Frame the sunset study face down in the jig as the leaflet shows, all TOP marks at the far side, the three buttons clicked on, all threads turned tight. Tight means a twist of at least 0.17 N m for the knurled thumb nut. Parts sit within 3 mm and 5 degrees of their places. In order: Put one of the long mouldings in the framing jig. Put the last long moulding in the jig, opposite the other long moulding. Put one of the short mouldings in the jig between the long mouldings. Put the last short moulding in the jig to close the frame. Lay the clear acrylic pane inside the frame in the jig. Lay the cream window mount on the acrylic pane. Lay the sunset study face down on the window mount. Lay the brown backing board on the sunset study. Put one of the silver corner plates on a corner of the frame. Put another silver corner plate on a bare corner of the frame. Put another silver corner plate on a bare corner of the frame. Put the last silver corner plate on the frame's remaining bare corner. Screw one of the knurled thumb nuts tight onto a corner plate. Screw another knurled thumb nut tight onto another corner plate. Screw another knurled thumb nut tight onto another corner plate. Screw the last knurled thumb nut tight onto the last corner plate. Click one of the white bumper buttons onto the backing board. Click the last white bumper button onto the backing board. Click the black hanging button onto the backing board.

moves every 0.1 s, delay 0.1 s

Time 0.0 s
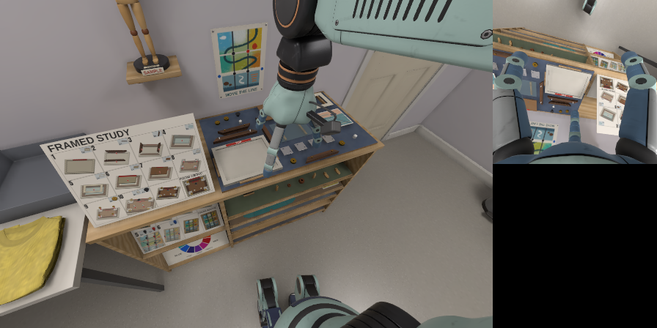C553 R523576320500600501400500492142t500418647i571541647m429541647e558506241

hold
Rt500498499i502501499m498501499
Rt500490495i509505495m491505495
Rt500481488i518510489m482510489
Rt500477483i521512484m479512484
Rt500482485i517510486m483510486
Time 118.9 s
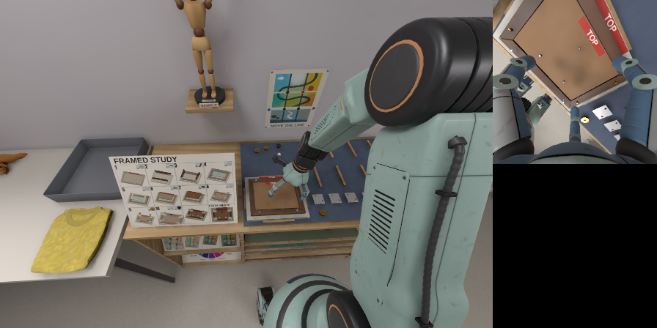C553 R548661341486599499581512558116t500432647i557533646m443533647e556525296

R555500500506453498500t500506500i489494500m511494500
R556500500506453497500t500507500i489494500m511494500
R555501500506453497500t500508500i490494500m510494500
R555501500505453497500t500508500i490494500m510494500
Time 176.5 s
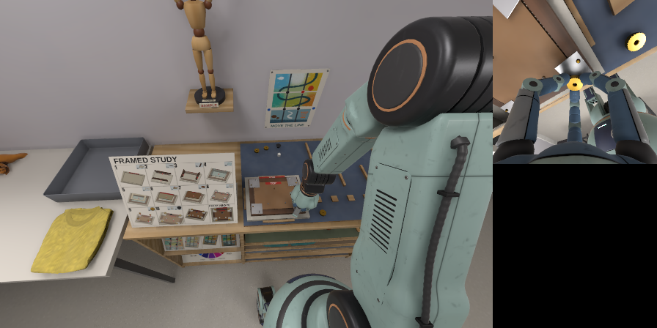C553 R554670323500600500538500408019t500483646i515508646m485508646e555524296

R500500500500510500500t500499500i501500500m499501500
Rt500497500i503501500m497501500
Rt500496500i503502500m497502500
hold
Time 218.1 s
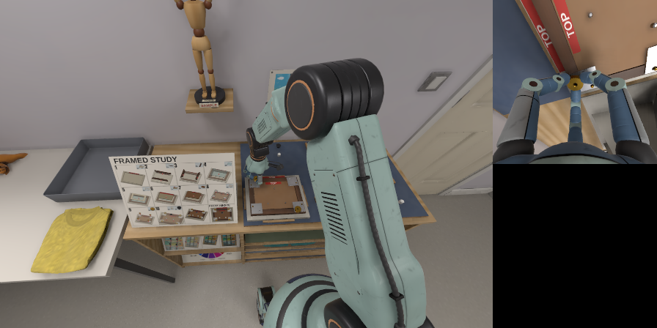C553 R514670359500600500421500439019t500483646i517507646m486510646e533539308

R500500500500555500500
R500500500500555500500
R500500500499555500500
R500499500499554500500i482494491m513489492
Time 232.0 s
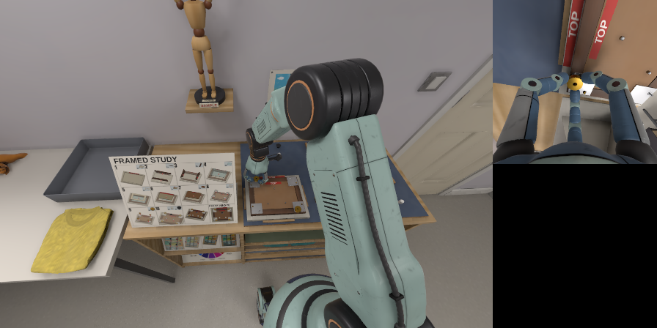C553 R514670359500600500476500403022t500481647i517510647m484510647e533539308

Rt500509495i488493493m511493493
Rt500514493i484490490m516491490
Rt500513494i485491491m515491491
Rm514491492
hold
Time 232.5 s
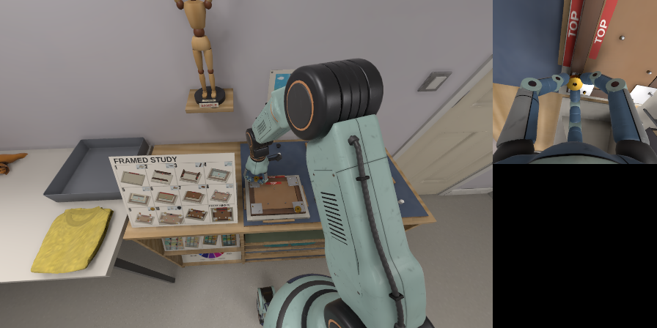C553 R514670359500600500476500403019t500482646i516509646m486509646e533539308

hold
hold
R501500500500522500500
R501500500500543500500
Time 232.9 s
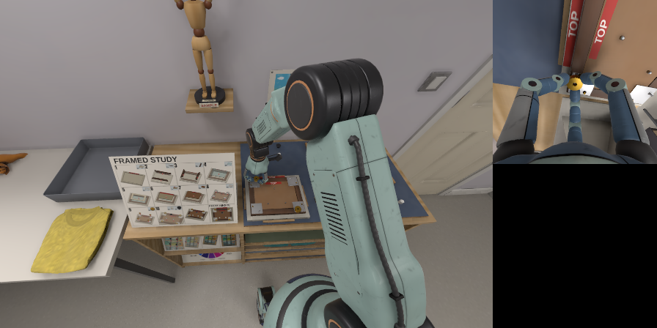C553 R514670359500600500471500404019t500482646i516509646m486509646e533539308

R500500500500550500500
R500499500500551500500
R500499500500552500500
R500500500499551500500
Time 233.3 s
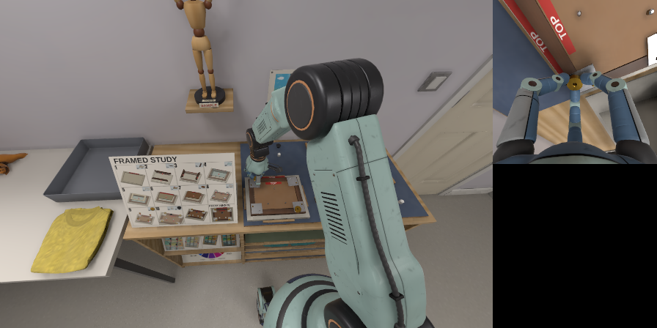C553 R514670359500600500413500450019t500482646i515509646m485509646e533539308

R500500500499551500500
R500500500500552500500
R500499500500551500500
R500499500500551500500
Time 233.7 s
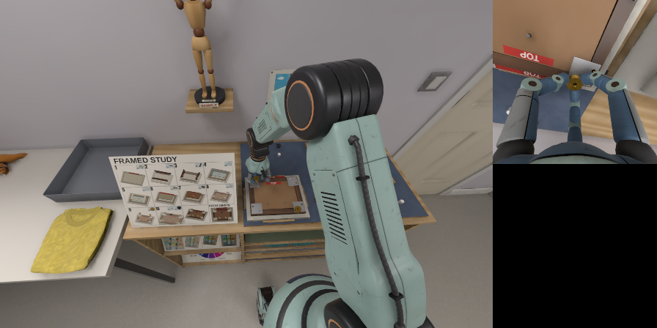C553 R514670359500600500403500525019t500482646i515509646m485508646e533539308

R500500500500551499500
R500500500500551500500
R500500500500551500500
R500499500500551500500
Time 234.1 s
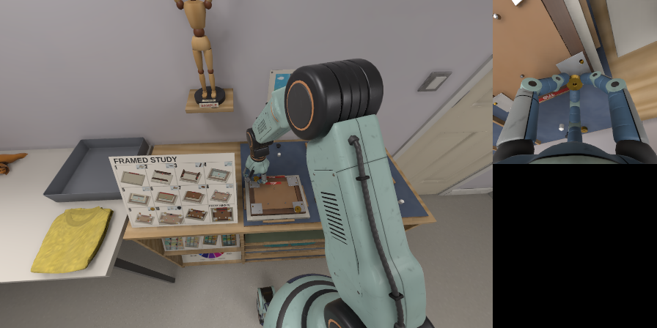C553 R514670359500600500449500586019t500482646i515509646m485508646e533539308

R500499499500551500500
R500500500500551500500
R500500500500552500500
R500499500500551500500
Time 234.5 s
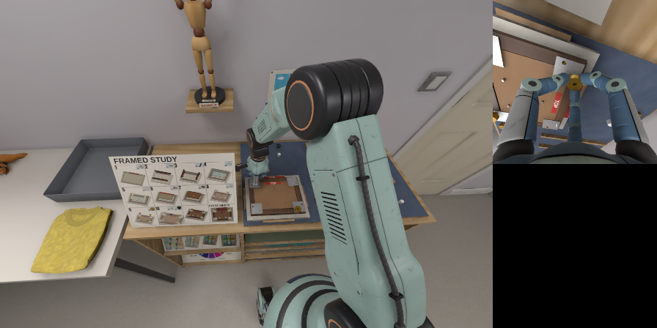C553 R514670359500600500533500594019t500482646i515509646m485508646e533539308

R500499500500551500500
R500500500500551500500
R500500500500551500500
R500499500500551500500
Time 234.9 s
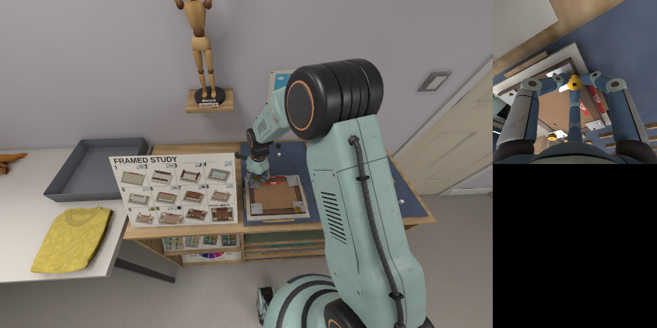C553 R514670359500600500585500553019t500482646i515509646m485508646e533539308

R500499500500551500500
R500499500500551500500
R500500500500550500500
R500500500500551499500
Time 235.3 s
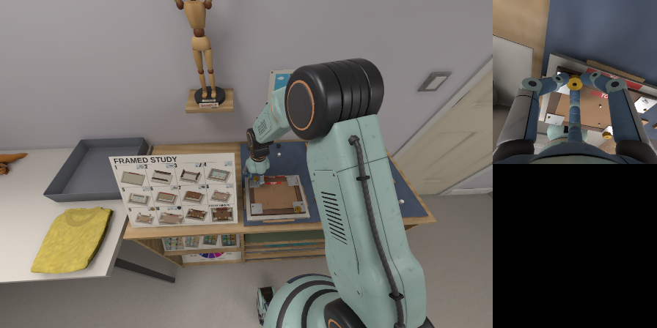C553 R514670359500600500598500478019t500482646i515509646m485508646e534539308

R500499500500551499500i487490492m514490491
R500499501500547500500t500509496i490493495m511493494
R500499501500530500500t500503499i496498498m504497498
R500500500t500499500i501501500m499501500
